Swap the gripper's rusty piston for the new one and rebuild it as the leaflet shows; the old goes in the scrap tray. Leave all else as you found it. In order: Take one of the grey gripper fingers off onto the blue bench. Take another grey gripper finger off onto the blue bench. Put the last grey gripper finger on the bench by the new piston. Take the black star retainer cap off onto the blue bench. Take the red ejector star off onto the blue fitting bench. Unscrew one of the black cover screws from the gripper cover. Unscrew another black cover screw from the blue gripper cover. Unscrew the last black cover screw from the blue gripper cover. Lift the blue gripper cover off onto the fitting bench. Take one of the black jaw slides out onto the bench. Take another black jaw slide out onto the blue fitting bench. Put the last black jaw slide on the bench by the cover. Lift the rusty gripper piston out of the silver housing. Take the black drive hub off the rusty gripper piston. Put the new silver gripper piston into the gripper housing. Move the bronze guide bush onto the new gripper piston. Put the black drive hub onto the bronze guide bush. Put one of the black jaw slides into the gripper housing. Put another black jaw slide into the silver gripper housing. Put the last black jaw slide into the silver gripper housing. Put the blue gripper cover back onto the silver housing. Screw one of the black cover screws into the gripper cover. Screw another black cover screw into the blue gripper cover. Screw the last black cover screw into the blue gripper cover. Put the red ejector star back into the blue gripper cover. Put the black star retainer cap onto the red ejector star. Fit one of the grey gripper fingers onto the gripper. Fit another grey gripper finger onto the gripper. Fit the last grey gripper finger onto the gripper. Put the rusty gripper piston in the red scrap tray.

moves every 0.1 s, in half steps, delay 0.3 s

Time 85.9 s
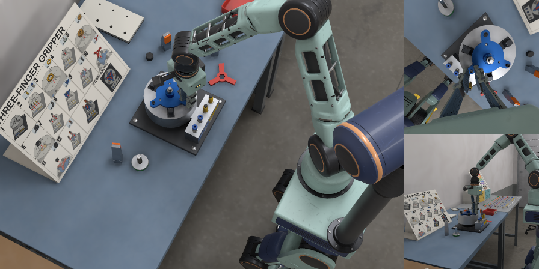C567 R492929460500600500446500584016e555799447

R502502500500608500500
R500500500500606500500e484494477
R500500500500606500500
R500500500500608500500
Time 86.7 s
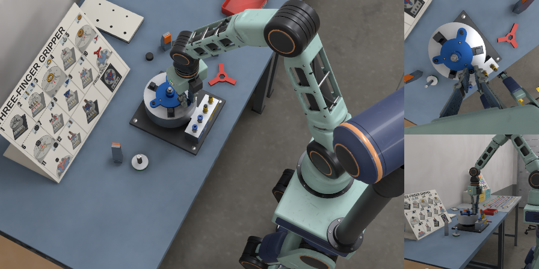C567 R493929460500600500587500550016e547795435

R500500500500608500500
R500500500500606498500
R500502500500606498500e485502479
R500502500500608500500
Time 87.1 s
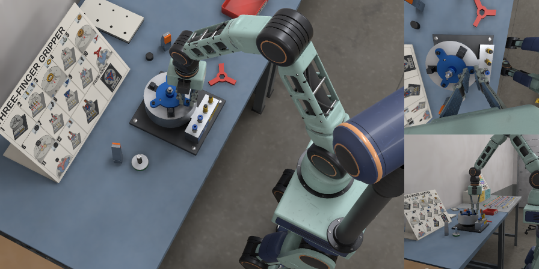C567 R492929460500600500596500472016e543794429

R502502500500606500500
R500502500500604500500
R500500498500572498500
R502500500500528498500
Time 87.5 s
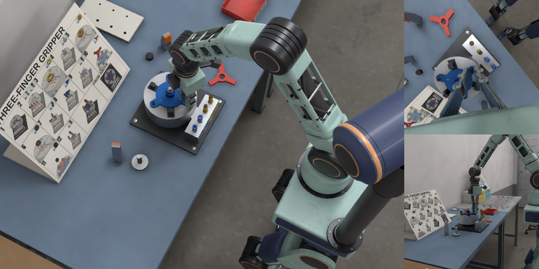C567 R493929460500600500547500411016e540794424

hold
hold
R498502500502500500484
hold
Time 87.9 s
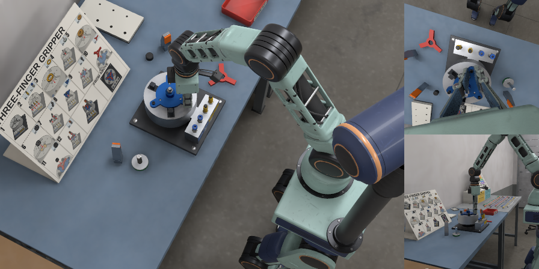C567 R493929460501600500506499400016e537795420

hold
hold
R500500500500496500500
R500500500500464500500
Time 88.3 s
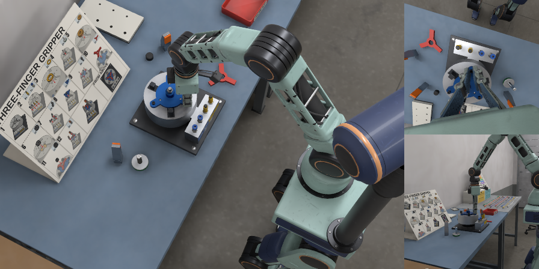C567 R493929460501600500506500400009e537795420

R500500500500422500500
R500500500498398500500
R500500500498394500500e522498533
R500500500500392500500
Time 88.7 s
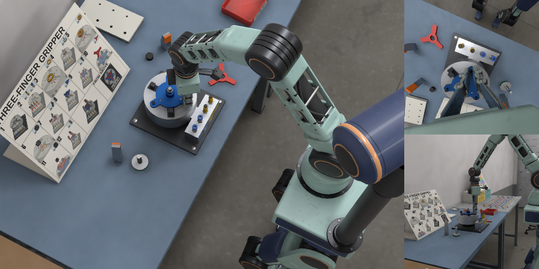C567 R493929460501600501525500403009e537794420

R500500502500392500500
R500500502498392500500
R500500502498392500500
R498500500500394500500
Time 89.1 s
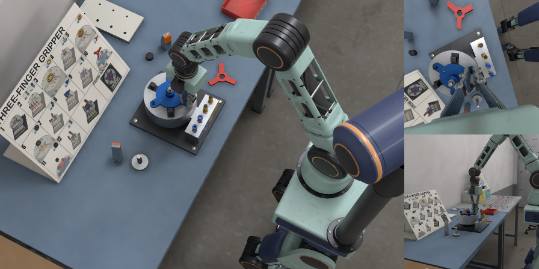C567 R493929460501600501587499451009e541794426

R498500500500392500500
R498500502500392500500
R498500502498392500500e522506533
R498500502498394500500
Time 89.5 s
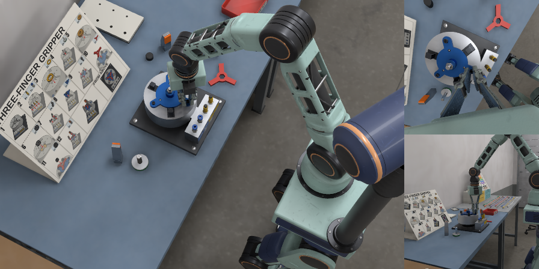C567 R493929460501600500596499528009e545794431

R498500500500392500500
R498500500500392502500
R498500500500392502500
R498500500498392500500e523512537
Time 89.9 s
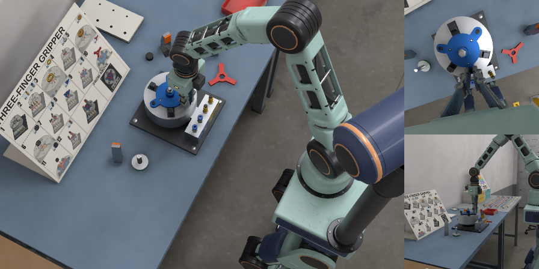C567 R492929460501600500546500589009e548796437

R498500500500392500500
R498500500500392500500
R498500500500392500500
R498500500498394500500
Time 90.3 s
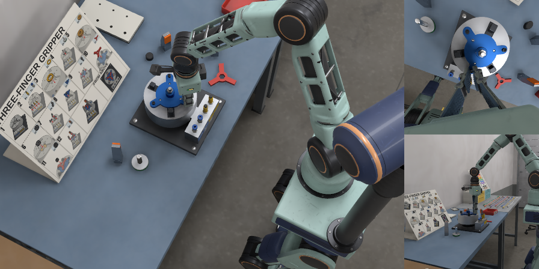C567 R492929460501600500468500595009e553797443

R498500500498392500500e527522540
R498500500498392500500
R500500500498392500500
R500500500498392502500
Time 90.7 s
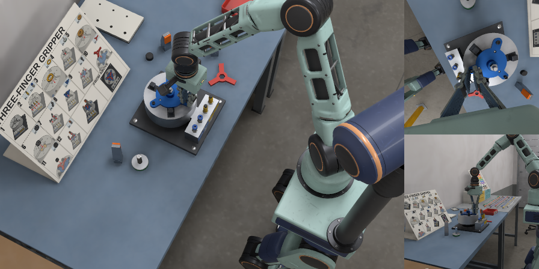C567 R492929460501600500410501543009e557800450

R500500500500394502515
R498500500500430500507
R498500500500472500500
hold
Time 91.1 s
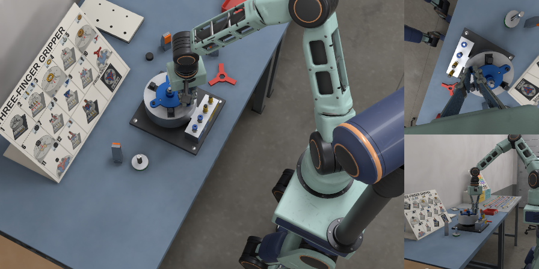C567 R492929460500600500407500464009e562805458

R502500500500502500500
R502500500500536500500
R500500500500580500500e489484481
R500500498500602500500
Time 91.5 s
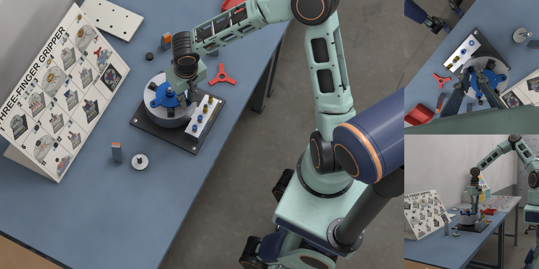C567 R492929460500600500417500444016e563807460

R500500500500608500500
R500500500500610500500
R500500500500608500500
R500500500500606500500
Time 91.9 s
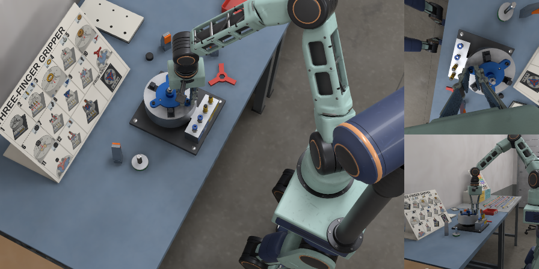C567 R492929460500600500400500499016e561805457

R500500500500608500500
R500500500500606500500
R502500500500606500500
R500500500500608500500
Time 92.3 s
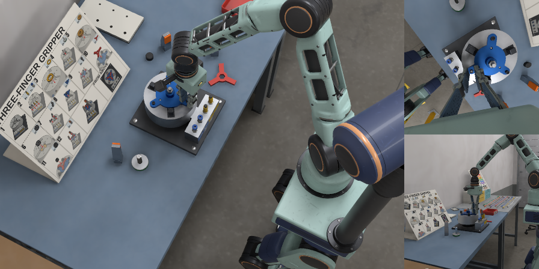C567 R492929460500600500431501572016e556800449

R500500500500608500500e482492475
R500500500500608500500
R500500500500606500500
R500500500500606500500
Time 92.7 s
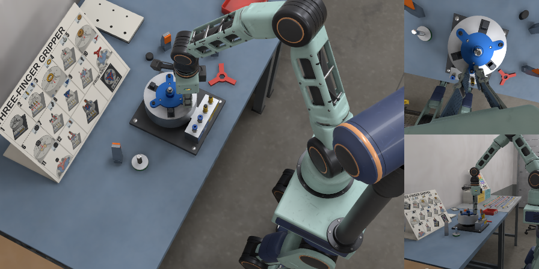C567 R492929460500600500504500600016e552797442

R500500500500608498500
R500500500500608500500
R500500500502608500500
R500500500500606500500
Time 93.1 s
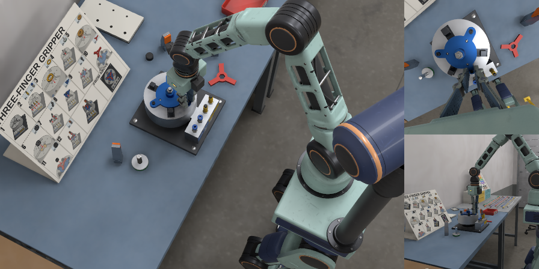C567 R492929460500600500575500567016e548795436

R500500500500608500500e487498481
R500500500500606500500
R500500500500606500500
R500500500500608500500
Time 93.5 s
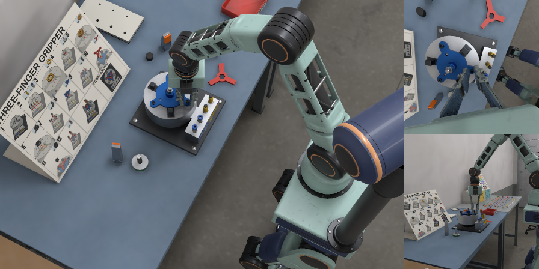C567 R492929460500600500600500492016e544794430

R500500500500608500500
R500500500500606500500
R500500500500606498500
R500500500500572498500
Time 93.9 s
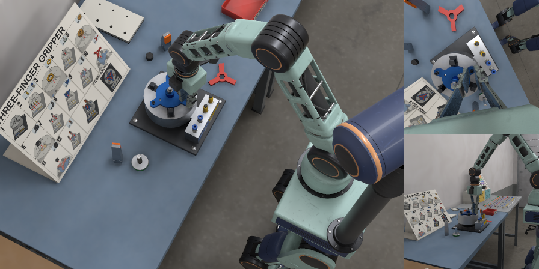C567 R492929460500600500563500423016e541794425

R500500500502528500500
hold
hold
hold
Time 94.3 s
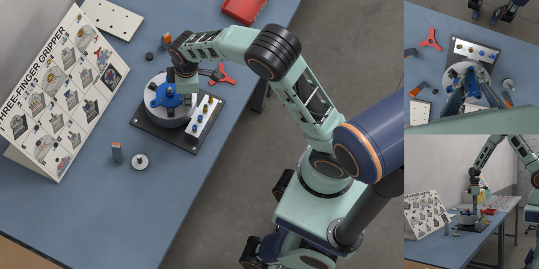C567 R492929460501600500506500400016e537794420

R500500500500498500484
hold
hold
hold
R500500500500494500500
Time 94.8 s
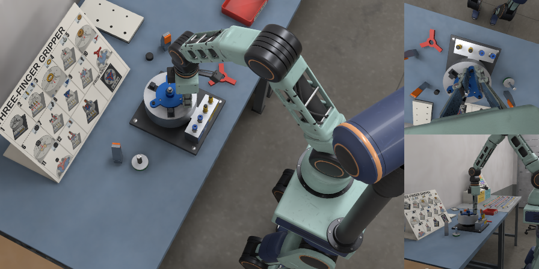C567 R493929460501600500506500400014e537794420

R500500500500456500500
R500500500500414500500
R500500502498394500500e520498531
R500500502498392500500
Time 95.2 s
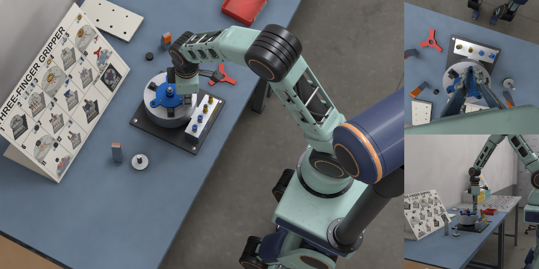C567 R493929460501600500508500400009e537794420

R500500502500394500500
R500500502500394500500
R500500502500394500500
R500500502500392500500e522502531
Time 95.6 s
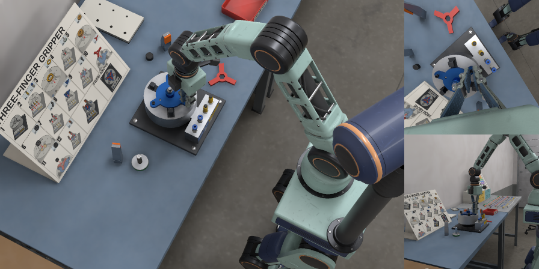C567 R493929460501600500572499430009e540794425

R500500502500392500500
R498500502498394500500
R498500502500392500500
R498500502500392500500
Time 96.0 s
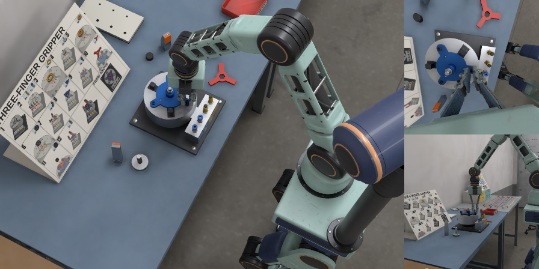C567 R493929460501600500600499503009e544794430

R498500502500394500500
R498500502500392500500
R498500502500392502500e524508532
R498500502498394500500
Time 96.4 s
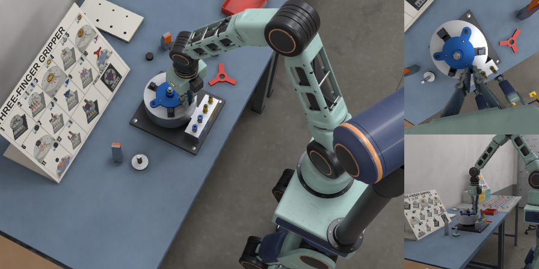C567 R493929460501600500567499574009e548795436

R498500500498394500500
R498500500500392500500
R498500500500392502500
R498500500498392500500
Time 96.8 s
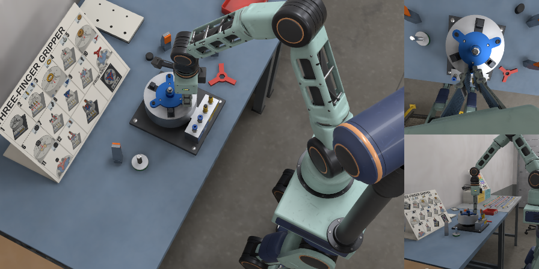C567 R492929460501600500494500600009e552797442

R498500500498394500500e525520538
R498500500500394502500
R498500500500390502500
R498500500498392500500
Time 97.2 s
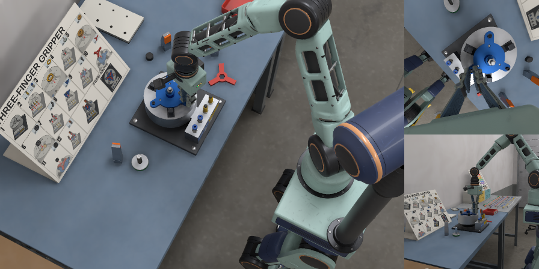C567 R492929460501600500423501564009e556800449

R500500500498394500500
R500500500498400500515
R500500500500438500507
R500500500500478500500
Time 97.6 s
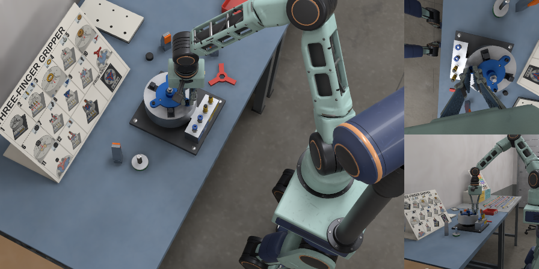C567 R492929460501600500401501489009e560804456

hold
R500500498500508500500e504502504
R500500500500546500500
R500502500500584500500
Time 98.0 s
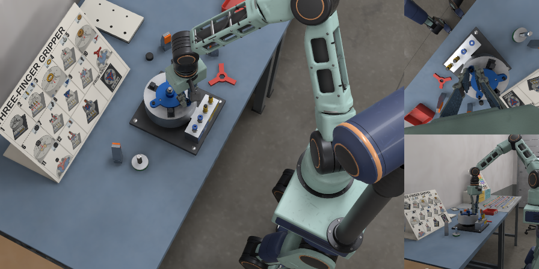C567 R492929460501600500417501444016e563807460

R500500500500604502500
R500500500500608500500
R500500500500608500500
R498500500500608500500
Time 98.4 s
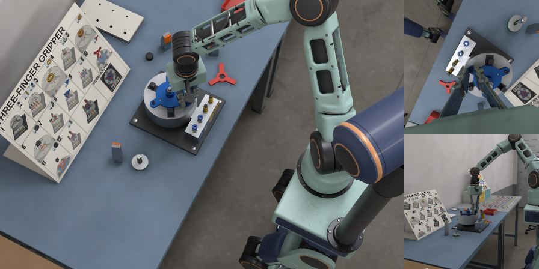C567 R492929460501600500404501474016e562806458

R500498500500606500500
R502498500500606500500
R500500500500608500500e482486471
R500500500500608500500
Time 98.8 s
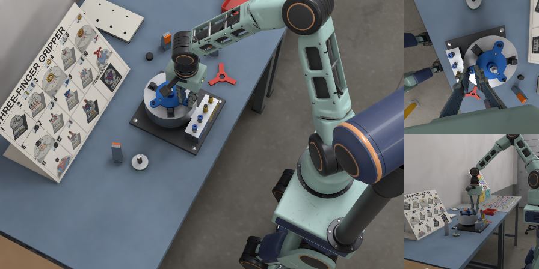C567 R492929460500600499414501552016e557800450

R500500500500608500500
R500500498500608498500
R500500500500606498500
R500500502502606500500
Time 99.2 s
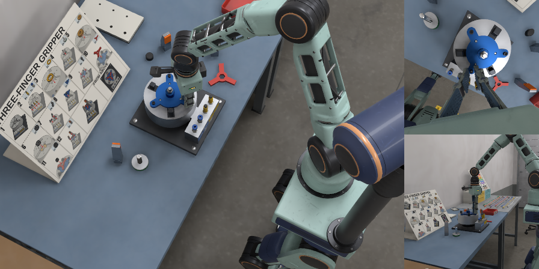C567 R492929460500600499478501597016e553797444

R500498500502608500500e486494475
R500500498500608500500
R500500500500606500500
R500500500500608500500
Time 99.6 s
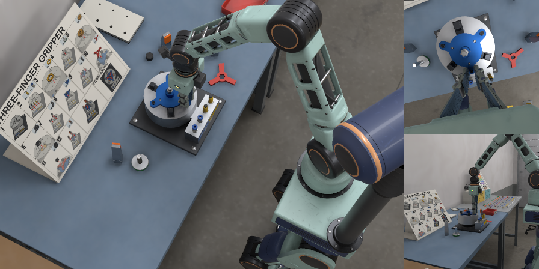C567 R492929460501600500555500584016e548795437

R500500500500606500500
R500500500500608500500
R500500500500608500500
R500500500502606500500
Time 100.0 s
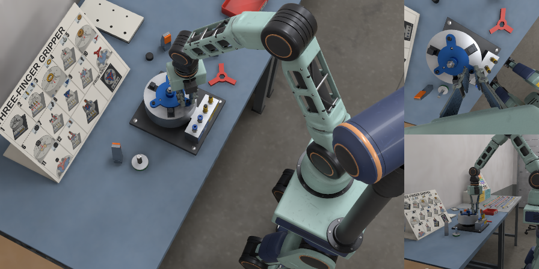C567 R492929460501600500598499518016e545794432

R500500500502606500500
R500500500500606500500
R500500500500608500500
R500500500500600500500e487502483
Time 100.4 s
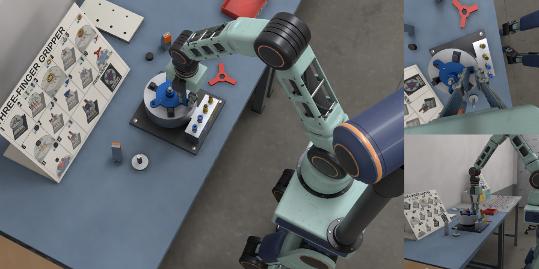C567 R492929460501600500581500441016e541794426

R500500500500562500500
R502500500500522500500
hold
R500500500500500500500
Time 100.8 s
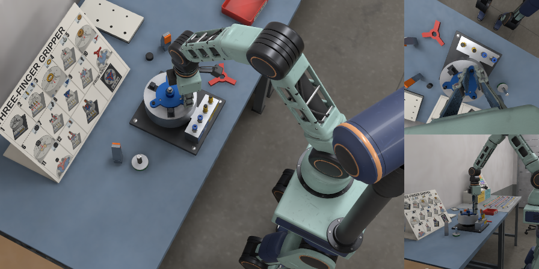C567 R492929460501600500516500401016e538794421

R500500500500500500484
hold
hold
hold
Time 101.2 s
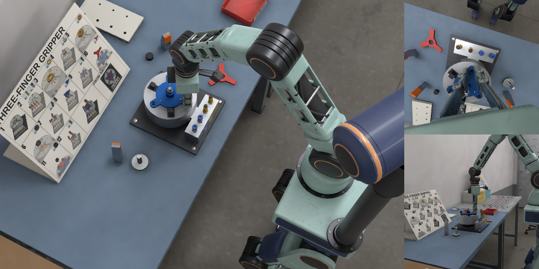C567 R493929460500600500506500400016e538794420

R500500500500492500500
R500500500500454500500
R500500500500414500500
R500500502500394500500
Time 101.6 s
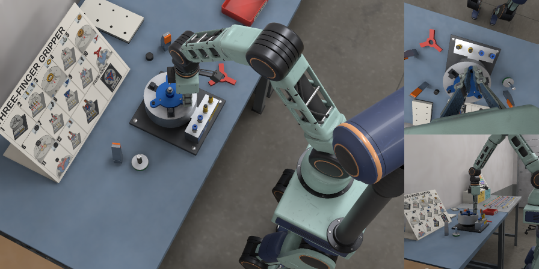C567 R493929460500600500506500400009e538794420

R500500502500392500500
R500500502500390500500
R500500502500390500500
R500500502500390500500e520502531
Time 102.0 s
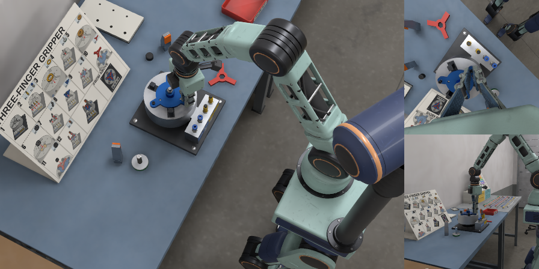C567 R493929460501600500556500417009e540794424

R498500502500392500500
R498500502500390500500
R498500502500390500500
R498500502500390500500
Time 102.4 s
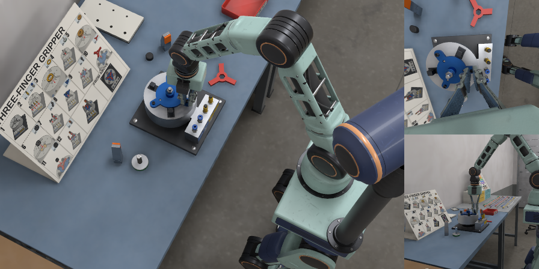C567 R493929460501600500599499486009e544794429

R498500502500390500500
R498500502500390500500e520508533
R498500502500392500500
R498500502498392500500
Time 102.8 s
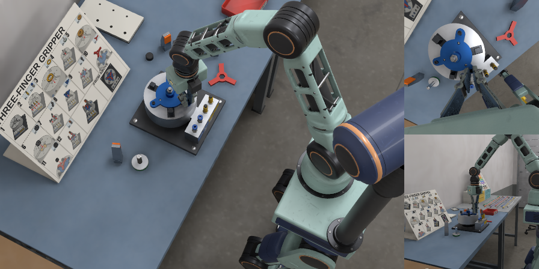C567 R493929460501600500578499563009e547795434

R498500502498390500500
R498500500500390500500
R498500500500390502500
R498500500498390502500e525516538
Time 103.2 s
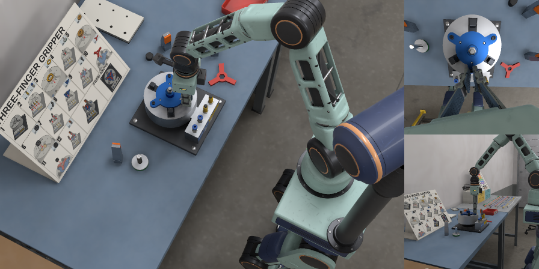C567 R493929460501600500507500600009e551796441

R498500500498390500500
R498500500500390500500
R498500500500390500500
R498500500498390500500e525526538
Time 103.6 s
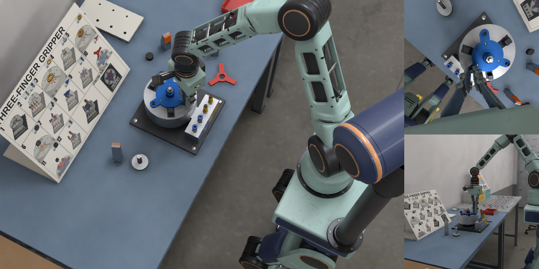C567 R492929460501600500432501573009e556799448

R498500500498392500500
R500500500498392502500
R500500500500390502500
R500500500500390500500e523534539
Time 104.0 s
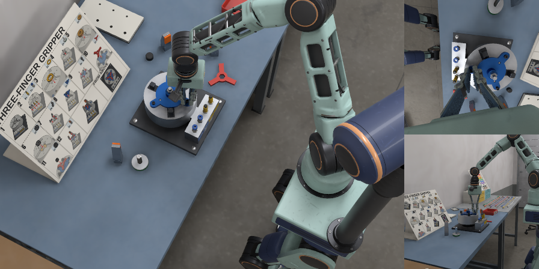C567 R492929460501600500400501499009e560803455

R500500500498396500500
R500498500498436500500
R500496500500478500500
hold
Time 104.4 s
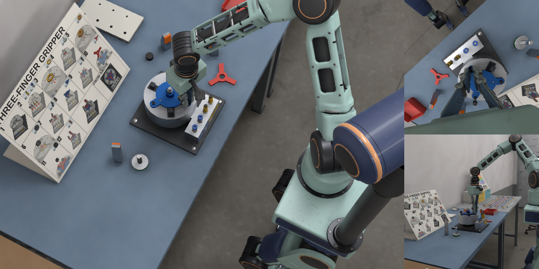C567 R492928460500600500432500426009e565809463

hold
hold
R500500498500500500514
R500500498500500500507
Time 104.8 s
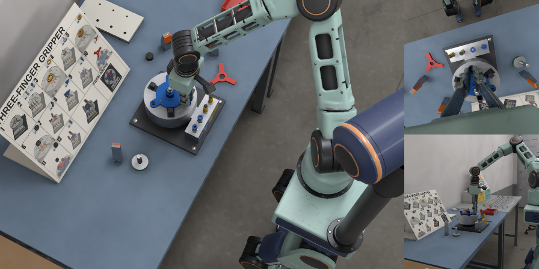C567 R492928460500600500456500410009e567812466

hold
hold
R500490500
R500476500500502500500
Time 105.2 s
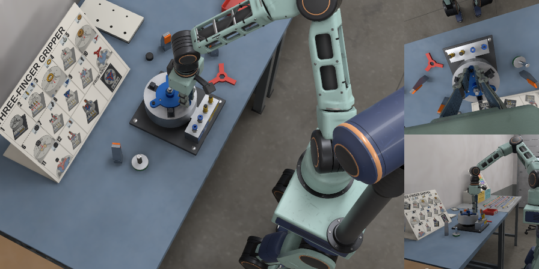C567 R492928460500600500456500410016e566812466

R488464501500508500500
R470458500500518500504
R450464497500526500500
R429476495500530500500
